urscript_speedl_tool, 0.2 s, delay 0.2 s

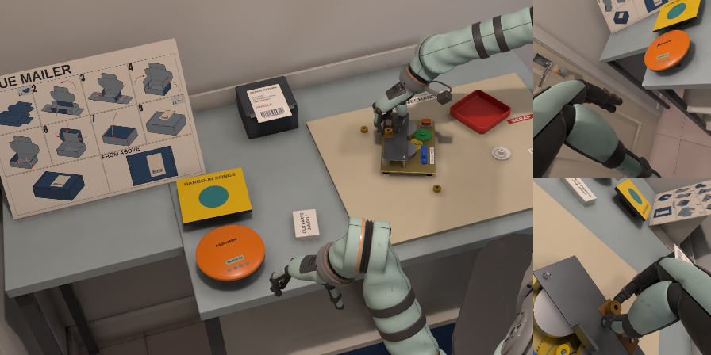R 169 1154 1252, 1 100 0, -100 1 -9, 8, tips 13 25 105, 13 54 106, 6 38 53. L -16 1028 739, 0 100 0, 92 0 -40, 81, tips 13 10 103, 18 -89 104, 3 -89 105. Base. Camera 1222, -6 71 70, 100 8 0

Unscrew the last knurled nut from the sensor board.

speedl(in_tool([-0.006, 0.000, 0.001, 0.03, 0.04, 1.66]), a=5) # right
rq_move(222) # right
set_thumb([0.000, 0.000, 0.000]) # right
set_index([0.000, 0.003, -0.005]) # right
set_middle([0.000, -0.005, 0.010]) # right
speedl(in_tool([0.000, 0.000, 0.000, 0.00, 0.00, 0.00]), a=5) # left
rq_move(0) # left
set_thumb([0.000, 0.000, 0.000]) # left
set_index([0.000, 0.000, 0.000]) # left
set_middle([0.000, 0.000, 0.000]) # left
set_base([0.000, 0.000, 0.00])
